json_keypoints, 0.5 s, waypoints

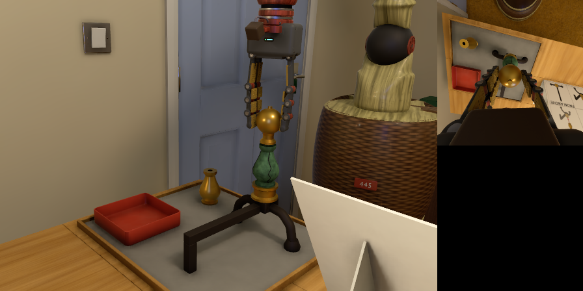R 582 -168 261, 0 0 -100, 7 100 0, 50. Camera 1298 69 428, -86 -42 -29, -44 90 3
{"arm": {"points": [581.6, -168.3, 381.5, 578.9, -203.5, 261.5, 584.1, -133.5, 261.4]}}

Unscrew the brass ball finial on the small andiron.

{"arm": {"points": [579.8, -168.4, 380.8, 580.3, -197.4, 260.8, 581.1, -139.2, 260.8]}}
